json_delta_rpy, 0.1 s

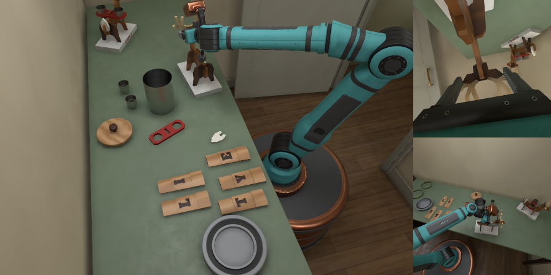R 370 -405 197, 8 -90 -42, 100 9 0, 91. Camera 628 664 894, -18 -60 -78, -96 29 0

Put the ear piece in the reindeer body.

{"arm": {"grip": 0.74}}
